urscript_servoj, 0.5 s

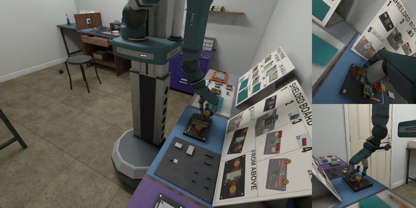R joints -77 48 130 -36 0, 144 436 50, 1 1 -100, 22 98 1, 9, tips 15 31 125, 15 65 125, 7 45 69. Torso joints 768. Base. Camera 742 462 483, -73 -35 -58, -46 89 4
servoj([-1.3464, 0.8359, 2.2687, -0.6217, -0.0061])
rq_move(230)
set_thumb([0.015, 0.031, 0.125])
set_index([0.015, 0.065, 0.125])
set_middle([0.007, 0.045, 0.069])
set_torso([0.768])
set_base([0.000, 0.000, 0.0000])

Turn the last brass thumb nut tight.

servoj([-1.3453, 0.8356, 2.2691, -0.6209, -0.0063])
rq_move(224)
set_thumb([0.001, 0.031, 0.125])
set_index([0.029, 0.065, 0.125])
set_base([0.000, 0.000, 0.0001])
